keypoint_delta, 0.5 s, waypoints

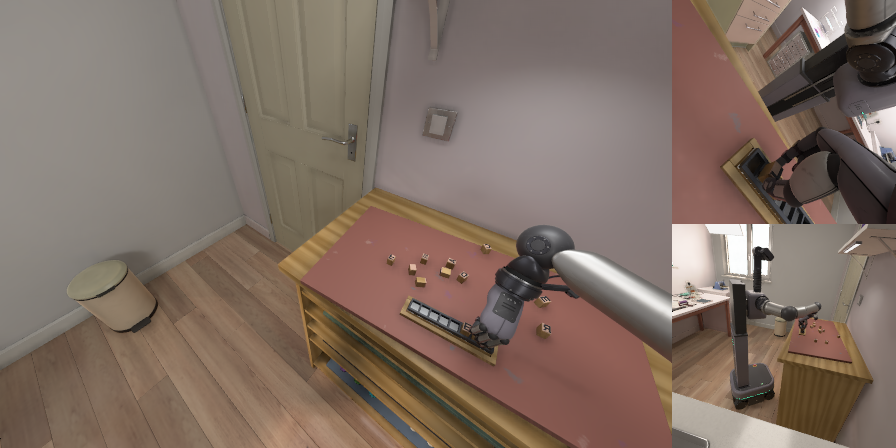R 282 459 212, -4 98 19, -55 14 -82, 8, tips 12 24 104, 13 53 105, 6 37 58, -8 34 52. Base. Head 0 40. Camera 1373, 0 64 77, 100 0 0

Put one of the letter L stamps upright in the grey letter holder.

R480504505529501486538501500t500503499i500496499m499500500r500500499 E500500
